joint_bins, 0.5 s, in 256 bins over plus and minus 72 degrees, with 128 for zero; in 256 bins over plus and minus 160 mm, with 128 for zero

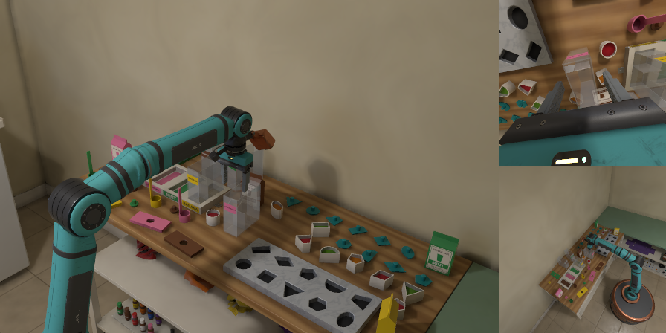R joints -17 9 81 0 89 -7, 722 207 189, 1 1 -100, -41 91 1, 73. Base. Camera 2 -1083 1103, 45 74 -50, 86 -51 2

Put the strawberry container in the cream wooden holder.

128 128 128 128 128 128 169 128 128 128
